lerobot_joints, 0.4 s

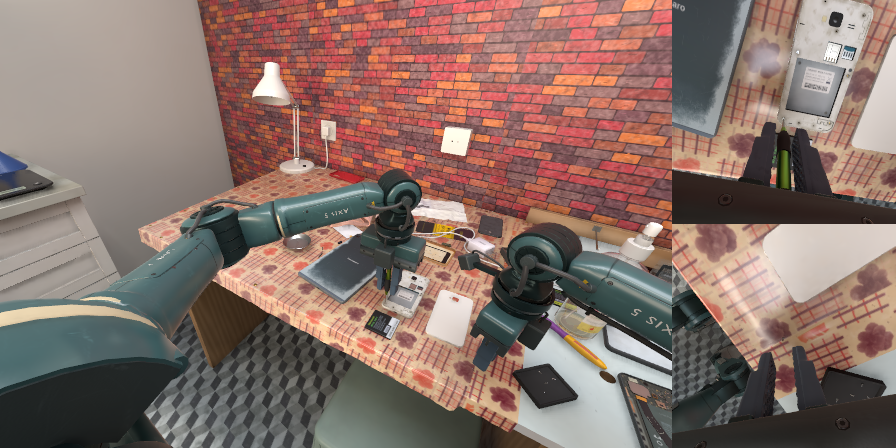R joints 81 12 -82 83 -97 93 -4, 467 13 46, -3 5 -100, 96 -26 -5, 18. L joints 74 40 -69 89 -102 100 48, 512 209 59, 0 -1 -100, 3 -100 1, 18. Torso joints 253. Base. Head 35 30. Camera 103 51 455, 71 49 -51, 57 -82 0
{"right_j1.pos": 81.0, "right_j2.pos": 11.8, "right_j3.pos": -82.3, "right_j4.pos": 83.0, "right_j5.pos": -96.6, "right_j6.pos": 92.5, "right_j7.pos": -4.2, "right_grip.pos": 16, "left_j1.pos": 74.4, "left_j2.pos": 39.5, "left_j3.pos": -69.1, "left_j4.pos": 89.3, "left_j5.pos": -102.1, "left_j6.pos": 100.0, "left_j7.pos": 48.3, "left_grip.pos": 16, "t1.pos": 252.5, "forward.pos": 0.0, "left.pos": 0.0, "turn_left.pos": 0.0, "pan.pos": 35.0, "tilt.pos": 30.5}

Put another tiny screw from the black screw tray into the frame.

{"right_j1.pos": 81.2, "right_j2.pos": 11.5, "right_j3.pos": -82.5, "right_j4.pos": 83.8, "right_j5.pos": -98.5, "right_j6.pos": 93.0, "right_j7.pos": 13.9, "right_grip.pos": 16, "left_j1.pos": 71.8, "left_j2.pos": 38.8, "left_j3.pos": -65.9, "left_j4.pos": 89.3, "left_j5.pos": -104.3, "left_j6.pos": 101.6, "left_j7.pos": 100.6, "left_grip.pos": 16, "t1.pos": 252.2, "forward.pos": -0.1, "left.pos": 0.1, "turn_left.pos": 0.0, "pan.pos": 35.0, "tilt.pos": 30.5}
